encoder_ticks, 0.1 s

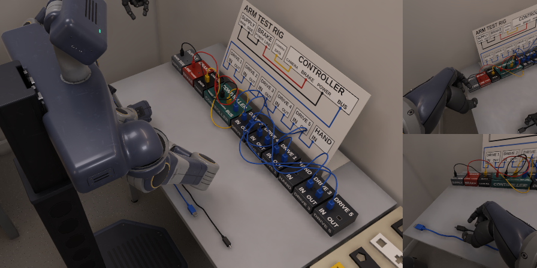R joints -23 42 -86 98 -9 -81 130, 246 262 45, -1 67 -74, 100 0 -1, 15, tips 15 25 124, 15 68 125, 7 43 74, -10 41 66, -22 39 60. L joints 95 82 -49 93 103 -94 7, 379 431 312, 0 -34 -94, -100 0 0, 15, tips 15 -26 124, 16 -68 125, 6 -44 74, -10 -40 66, -21 -39 59. Torso joints 538. Base. Camera -115 -774 1117, 35 57 -74, 85 -53 0
1789,2522,1066,3158,1950,1123,3530,15,15,25,124,15,68,125,7,43,74,-10,41,66,-22,39,60,3131,2980,1492,3110,3218,978,2133,15,15,-26,124,16,-68,125,6,-44,74,-10,-40,66,-21,-39,59,538,0,0,2048

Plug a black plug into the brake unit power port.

1780,2525,1072,3141,1952,1135,3531,14,15,26,124,15,67,125,7,43,74,-10,40,65,-21,39,60,3131,2979,1493,3110,3218,979,2133,14,15,-25,124,15,-68,125,6,-43,74,-10,-40,66,-21,-39,59,538,0,0,2048
